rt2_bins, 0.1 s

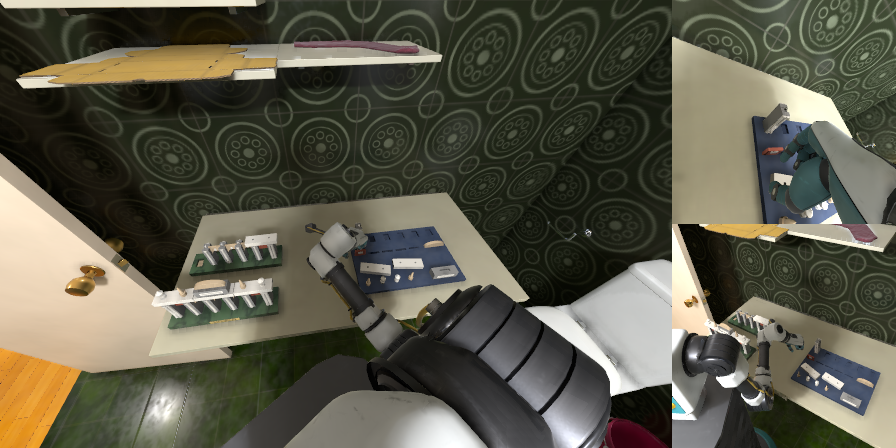R 405 -386 131, 2 -4 -100, 42 -91 5, 16, tips 15 25 124, 15 68 125, 6 43 74, -10 40 66, -22 39 60. Base. Head -38 46. Camera 54 -54 764, 55 -43 -72, -62 -79 0

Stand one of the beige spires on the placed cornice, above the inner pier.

0 114 116 125 129 125 119 211 128 128 128 128 128 128 128 128 128 128 128 128 128 128 128 128 128 128 128 128
